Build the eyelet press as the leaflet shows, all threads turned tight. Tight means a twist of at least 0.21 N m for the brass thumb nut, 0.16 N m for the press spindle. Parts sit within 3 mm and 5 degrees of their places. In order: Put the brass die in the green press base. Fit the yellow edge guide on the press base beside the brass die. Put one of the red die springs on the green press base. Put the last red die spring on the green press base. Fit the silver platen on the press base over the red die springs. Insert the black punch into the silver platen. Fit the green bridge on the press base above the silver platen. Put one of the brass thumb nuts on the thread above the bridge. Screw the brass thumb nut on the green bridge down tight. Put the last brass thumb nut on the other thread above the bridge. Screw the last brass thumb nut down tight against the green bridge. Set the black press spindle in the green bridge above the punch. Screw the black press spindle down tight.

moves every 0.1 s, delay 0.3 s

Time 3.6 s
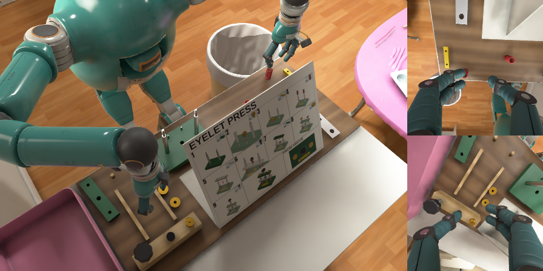C560 R473683313500600500524501597040t500468646i512526647m488526647e401634326 L560686425499600500419500442038t500531646i512475647m488475647e568632499

R519512493499488500500t500499501i500505501m500505501 L514517513t500500501i500495501m500495501
R519512493499488500500 L514517514i500496501m500496501
R519513493500487500500i500505501m500505501 L515517514
R518513493500487500500 L514517513
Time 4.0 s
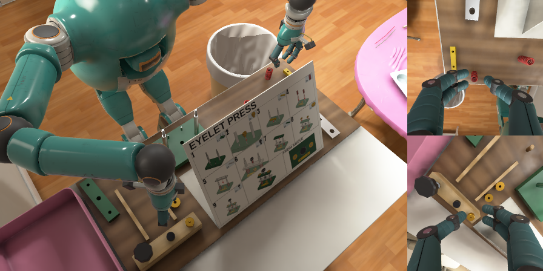C560 R481689309500600500504500600027t500476644i512520645m488520645e409638326 L566694431500600500419500442026t500524645i512481646m488481646e566634506

R515514494500490500500 L514518514500501500500
R512516496500493499500 L513518514
R507518498500496499500e505505501 L512519512
R503518499 L510521509e499502503
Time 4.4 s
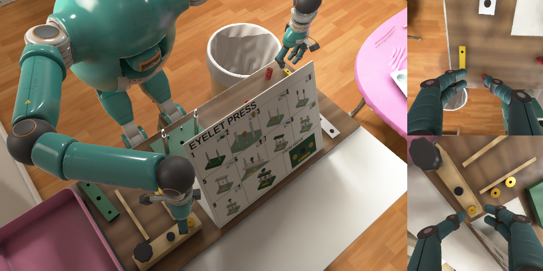C560 R489694305499600500485500599033t500474645i512524646m488524646e418642327 L573702436500600500419500442030t500524645i512477647m488477647e564635511

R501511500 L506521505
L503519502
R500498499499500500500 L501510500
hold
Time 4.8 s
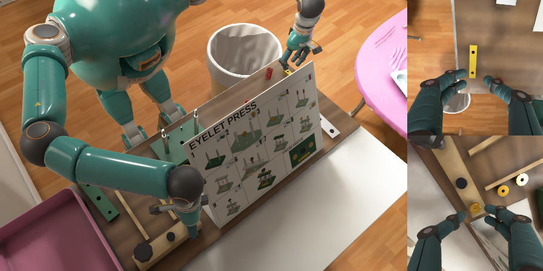C560 R492703304500600500478500597033t500474645i512524646m488524646e422646327 L578712442499600500418499443030t500524645i512477647m488477647e563636513

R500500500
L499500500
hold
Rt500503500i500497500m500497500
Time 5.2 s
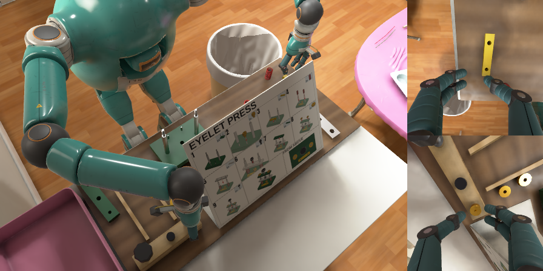C560 R492703304500600500478500597033t500474645i512524646m488524646e422646327 L579716442499600500418500443030t500524645i512477647m488477647e563636512

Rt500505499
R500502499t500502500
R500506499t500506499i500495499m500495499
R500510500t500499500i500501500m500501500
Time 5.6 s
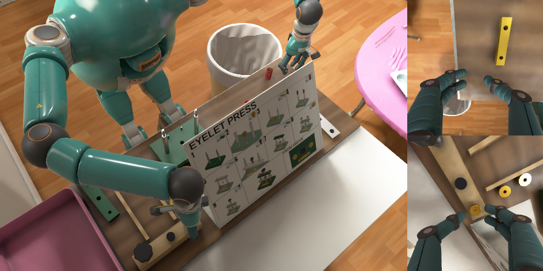C560 R492703304500600500478500597031t500476645i512523646m488523646e422646327 L579716442500600500418500443030t500524645i512477647m488477647e563636513

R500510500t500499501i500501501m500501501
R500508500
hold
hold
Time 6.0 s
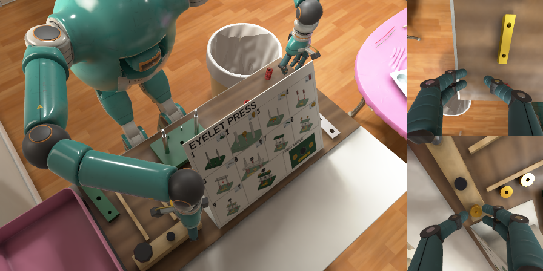C560 R492706304500600500478500597025t500479645i512521646m488521646e422648327 L579716442500600500418500443030t500524645i512477647m488477647e563636513

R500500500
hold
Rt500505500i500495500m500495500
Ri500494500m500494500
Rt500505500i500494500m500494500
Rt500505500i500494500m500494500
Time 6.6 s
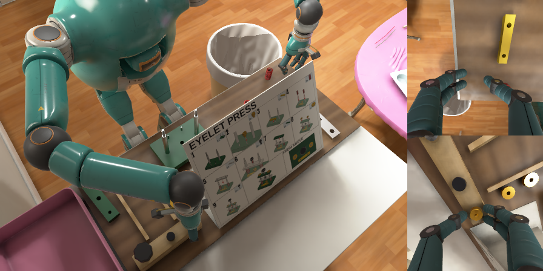C560 R492707304500600500478500597028t500477646i512522647m488522647e422648327 L579716442500600500418500443030t500524645i512477647m488477647e563636513

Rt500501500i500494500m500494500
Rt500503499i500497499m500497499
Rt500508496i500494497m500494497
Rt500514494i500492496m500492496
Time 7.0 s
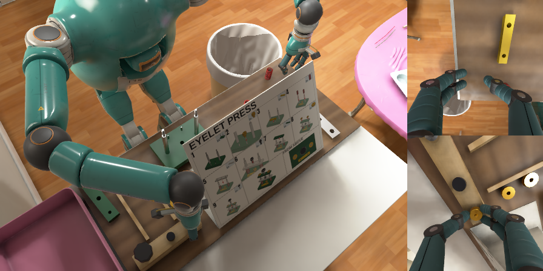C560 R492707304500600500478500597017t500482646i512516648m488516648e422648327 L579716442500600500418500443030t500524645i512477647m488477647e563636513

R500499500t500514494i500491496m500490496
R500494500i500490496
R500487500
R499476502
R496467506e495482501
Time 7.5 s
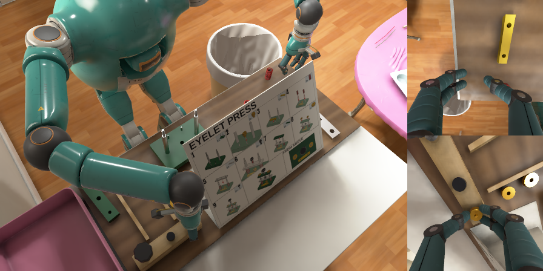C560 R492707304500600500478500597015t500483645i512515647m488515647e422648327 L579716442500600500418500443030t500524645i512477647m488477647e563636513

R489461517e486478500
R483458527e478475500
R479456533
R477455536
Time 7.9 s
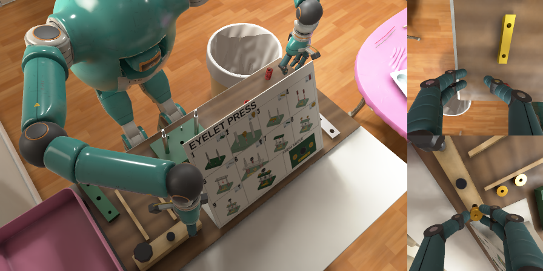C560 R492698305500600500478500597015t500483645i512515647m488515647e421643327 L579715442500600500418500443030t500524645i512477647m488477647e563636513

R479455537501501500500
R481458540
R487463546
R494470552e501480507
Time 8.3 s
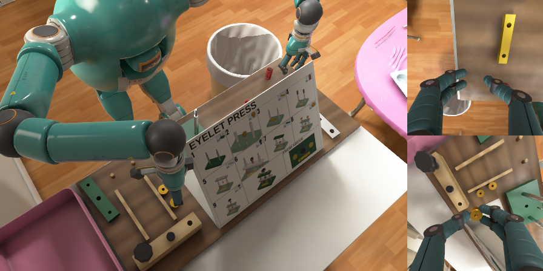C560 R483678319500600499478501597015t500483645i512515647m488515647e410633327 L579715442500600500418500443030t500524645i512477647m488477647e563637513

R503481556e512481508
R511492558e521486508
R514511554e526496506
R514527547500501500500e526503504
